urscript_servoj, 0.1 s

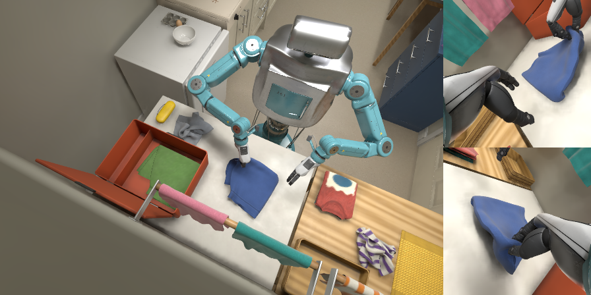R joints 70 39 -83 115 45 -66 44, 452 -83 108, -5 -5 -100, 82 57 -8, 3, tips 14 36 125, 22 53 126, 6 55 126. L joints 32 49 -39 135 31 -76 39, 432 174 155, 12 -5 -99, -92 36 -13, 75, tips 15 -2 124, 21 -91 126, 4 -92 125. Torso joints 332. Base. Camera 918 -1 1278, -38 -17 -91, -43 90 2
servoj([1.2169, 0.6733, -1.4402, 2.0014, 0.7825, -1.1511, 0.7719]) # right
rq_move(247) # right
set_thumb([0.014, 0.036, 0.125]) # right
set_index([0.022, 0.053, 0.126]) # right
set_middle([0.006, 0.055, 0.126]) # right
servoj([0.5611, 0.8617, -0.6816, 2.3554, 0.5475, -1.3230, 0.6808]) # left
rq_move(57) # left
set_thumb([0.015, -0.002, 0.124]) # left
set_index([0.021, -0.091, 0.126]) # left
set_middle([0.004, -0.092, 0.125]) # left
set_torso([0.332])
set_base([0.000, 0.000, 0.0000])

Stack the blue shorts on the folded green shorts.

servoj([1.1616, 0.7079, -1.4273, 2.0758, 0.6488, -1.1832, 0.9319]) # right
rq_move(255) # right
set_thumb([0.019, 0.070, 0.109]) # right
set_index([0.019, 0.030, 0.115]) # right
set_middle([0.005, 0.042, 0.120]) # right
servoj([0.5588, 0.7787, -0.7221, 2.3654, 0.4203, -1.4108, 0.7595]) # left
set_index([0.021, -0.092, 0.126]) # left
